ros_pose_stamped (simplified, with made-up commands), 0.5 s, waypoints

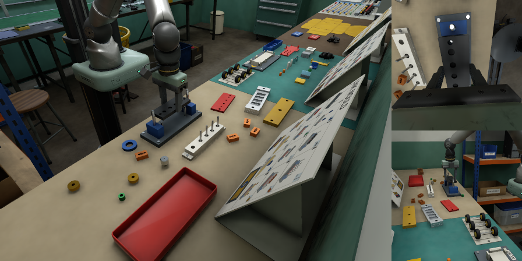R 566 -110 92, 0 0 -100, -100 0 0, 56. Camera 1042 -588 516, -48 62 -63, 79 61 0
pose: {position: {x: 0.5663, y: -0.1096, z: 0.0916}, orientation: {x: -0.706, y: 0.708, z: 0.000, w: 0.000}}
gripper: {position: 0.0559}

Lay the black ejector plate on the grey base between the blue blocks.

pose: {position: {x: 0.5664, y: -0.1085, z: 0.0857}, orientation: {x: -0.706, y: 0.708, z: 0.000, w: 0.001}}
gripper: {position: 0.0456}
